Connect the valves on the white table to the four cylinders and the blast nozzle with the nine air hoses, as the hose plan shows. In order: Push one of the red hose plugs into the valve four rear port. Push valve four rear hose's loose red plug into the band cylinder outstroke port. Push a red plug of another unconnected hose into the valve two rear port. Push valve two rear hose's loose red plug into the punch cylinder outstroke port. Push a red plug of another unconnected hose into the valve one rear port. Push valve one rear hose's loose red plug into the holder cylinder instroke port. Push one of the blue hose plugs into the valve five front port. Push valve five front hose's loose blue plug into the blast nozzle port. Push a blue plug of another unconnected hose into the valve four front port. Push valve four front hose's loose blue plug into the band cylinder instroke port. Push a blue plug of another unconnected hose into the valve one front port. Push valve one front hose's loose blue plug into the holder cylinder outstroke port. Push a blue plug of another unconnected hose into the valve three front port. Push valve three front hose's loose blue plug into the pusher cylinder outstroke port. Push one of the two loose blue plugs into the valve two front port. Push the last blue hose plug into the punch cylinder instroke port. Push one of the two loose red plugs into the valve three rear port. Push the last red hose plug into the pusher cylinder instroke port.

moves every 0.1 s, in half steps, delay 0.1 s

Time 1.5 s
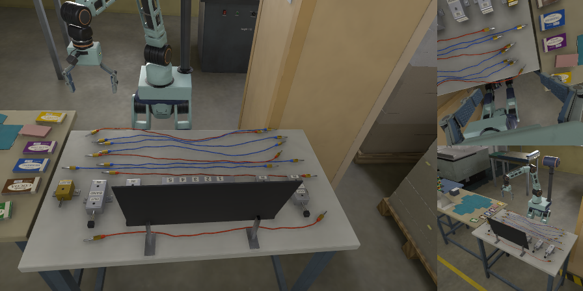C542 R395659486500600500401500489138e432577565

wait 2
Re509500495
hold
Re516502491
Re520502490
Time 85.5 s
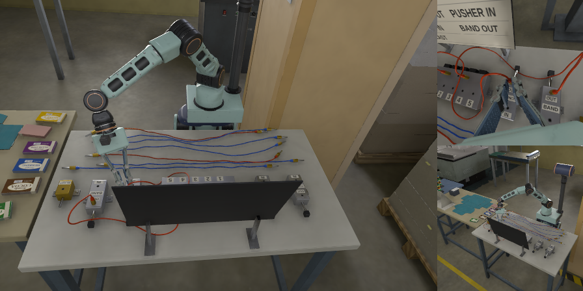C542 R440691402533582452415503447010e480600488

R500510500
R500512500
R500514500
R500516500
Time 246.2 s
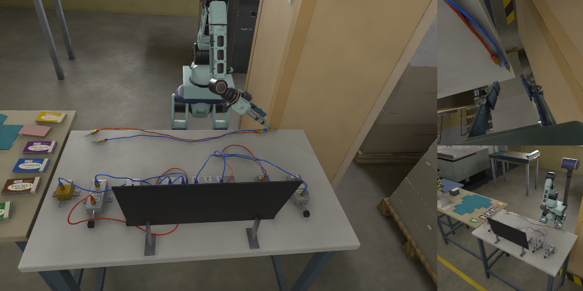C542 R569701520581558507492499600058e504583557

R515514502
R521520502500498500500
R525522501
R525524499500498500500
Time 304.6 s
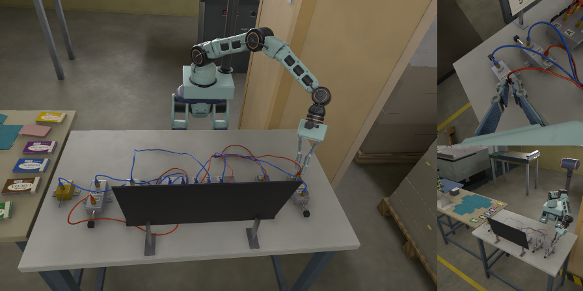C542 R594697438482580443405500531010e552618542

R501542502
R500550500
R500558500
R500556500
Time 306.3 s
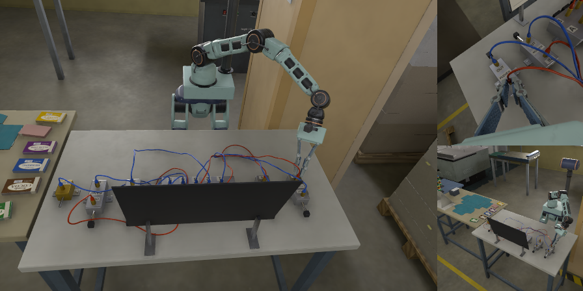C542 R594700438482581444405500531010e552619542

hold
hold
R500500500500500500500
hold
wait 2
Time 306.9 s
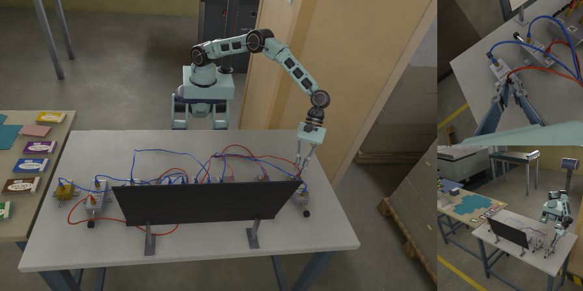C542 R594700438482581444405500531010e552619542

R500500500500500500513
hold
hold
hold
R501494504
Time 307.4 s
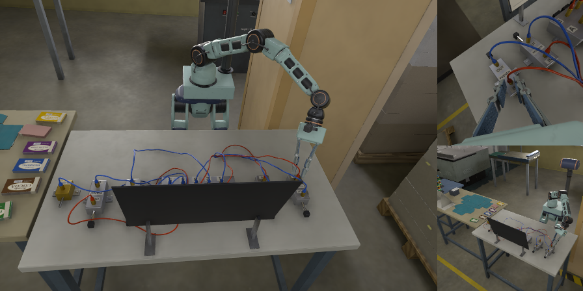C542 R594700438482581444405500531024e552619542

R504478513
R507458525
R510442535
R511430538500500500516
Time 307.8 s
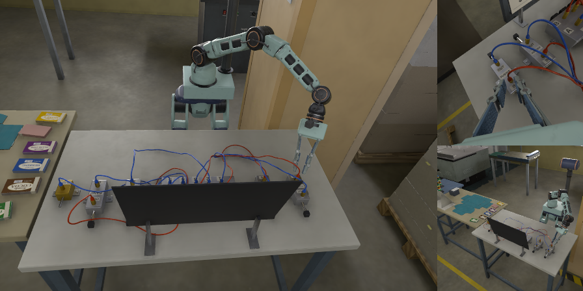C542 R595696440482581444405500531024e552616544

R511418538
R511408538
R509404533
R506404529
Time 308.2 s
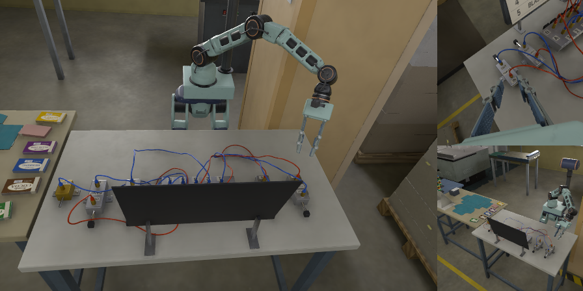C542 R598677449483581443405501530040e550607551

R496408528501498502500
R477416527501496502500
R443446518499492502500
R413476510497486505500
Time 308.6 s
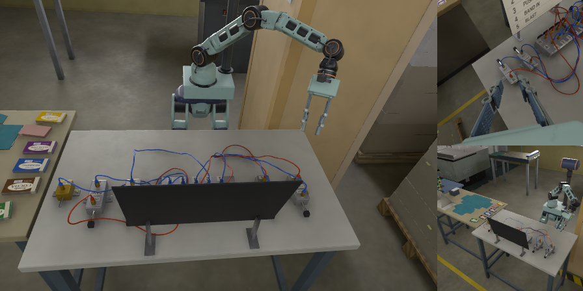C542 R596657455483581443404500529040e545600556

R396494507497484505500
R397500504497484505500
R399502504497486505500
R397502502497486505500
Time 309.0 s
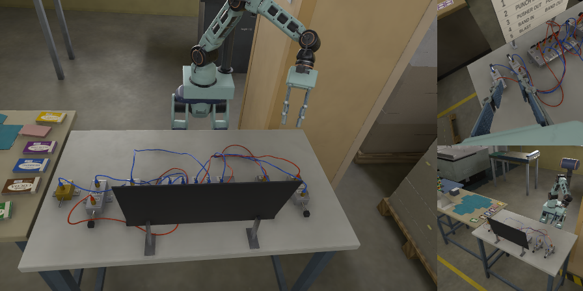C542 R576654457487579440402497518040e529586566

R397502504499484504500
R399504504500484506500
R399504504498486507500
R399502504497486505500
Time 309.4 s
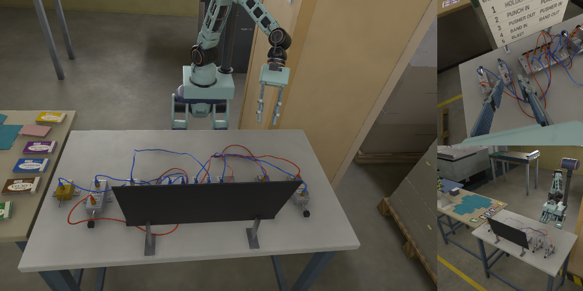C542 R554655458492577437400494506040e514578575

R397502504497484505500
R397502504497484505500
R401502503497486505500
R399502504499486504500
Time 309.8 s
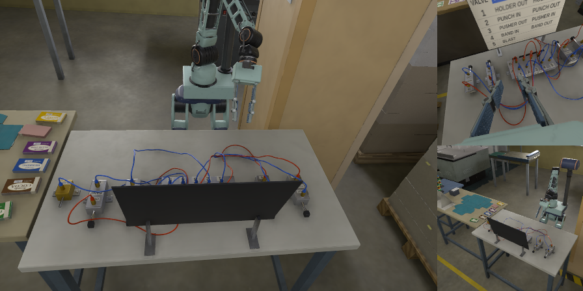C542 R531655459497575434401491494040e503575583

R397502504499484504500
R399502504497484505500
R399502502496484507500
R401504503498484507500
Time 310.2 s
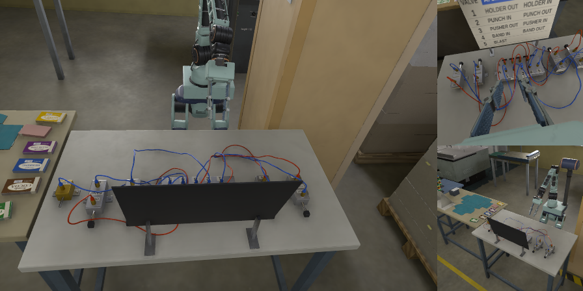C542 R509656461503574433402488483040e496574590

R407502503497486505500
R420502502497486505500
R438502501499490504500
R458502499499492502500
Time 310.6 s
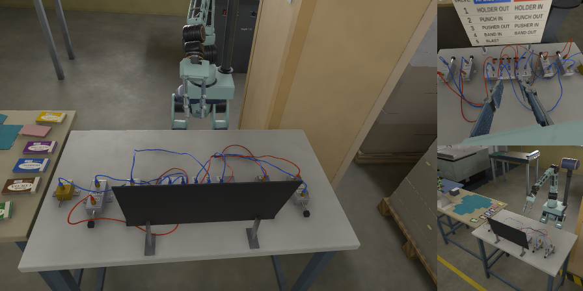C542 R489656462507573432405484473040e494574591

R479500500
hold
hold
hold
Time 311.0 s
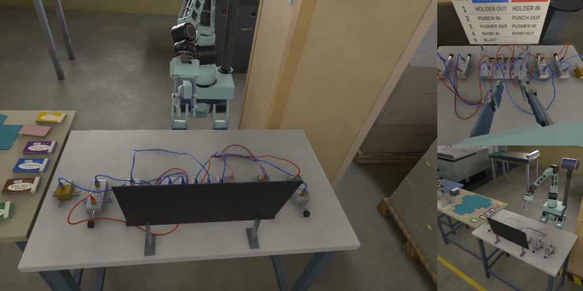C542 R483656462509572432406483469040e493574590

hold
hold
R500502500
hold
hold
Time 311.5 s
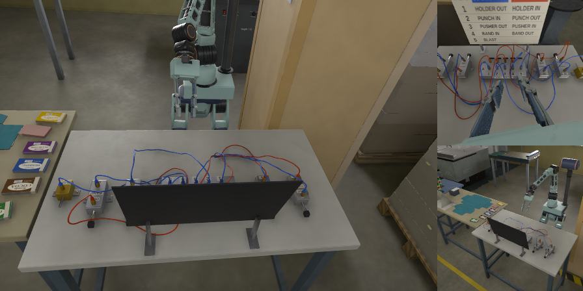C542 R483657462509572432406482469040e493574590

R501500502500500500540
R501500502500500500540
R502500499500500500540
R501500498500500500540
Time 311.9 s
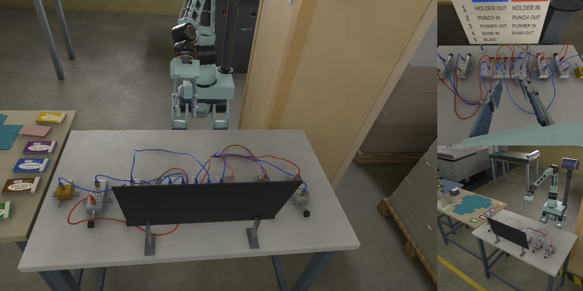C542 R483657462509573432406482469050e493574590

R500500500500500500540
R500500500500500500540
R500500500500500500540
R500500500500500500534
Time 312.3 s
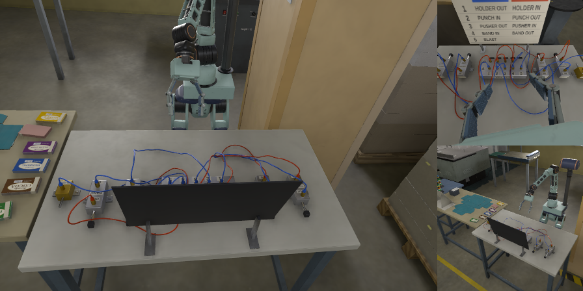C542 R483657462509573432406482469104e493574590

hold
hold
hold
hold
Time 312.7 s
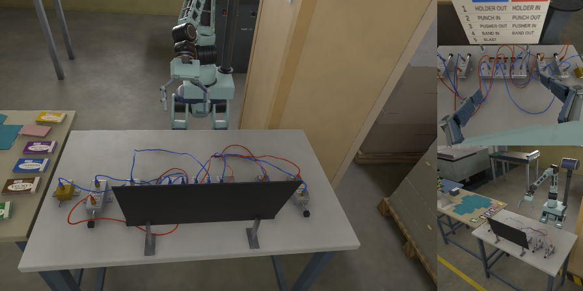C542 R483657462509573432406482469138e493574590

hold
hold
hold
hold
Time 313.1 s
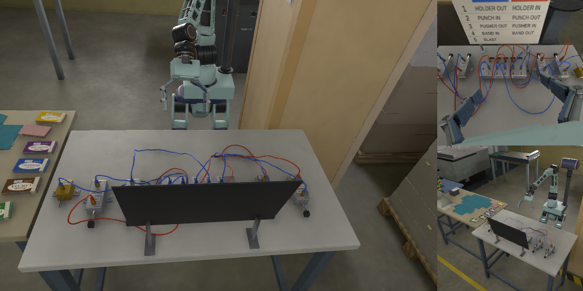C542 R483657462509573432406482469138e493574590

hold
hold
hold
hold
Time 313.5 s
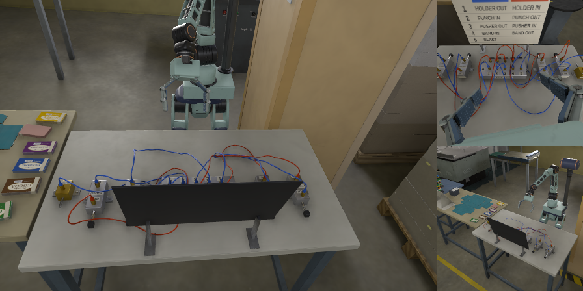C542 R483657462509573432406482469138e493574590

done
